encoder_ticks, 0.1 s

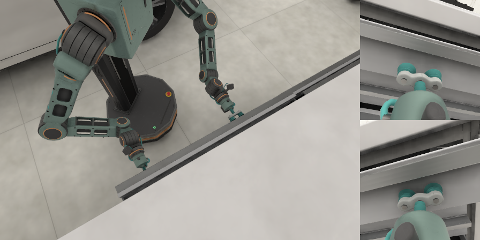R joints 147 139 -16 117 -71 17 25, 362 -535 37, 76 -66 0, -66 -76 -1, 0. L joints 55 3 77 63 -38 16 64, 641 -156 40, 76 -65 1, -65 -76 1, 40. Torso joints 648. Camera 484 -573 840, -10 37 -92, 95 33 3
3725,3627,1870,3374,1237,2242,2338,0,2671,2077,2919,2768,1619,2229,2782,40,648

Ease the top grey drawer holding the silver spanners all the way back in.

3759,3606,1882,3330,1274,2269,2379,0,2670,2077,2919,2765,1620,2227,2783,40,648
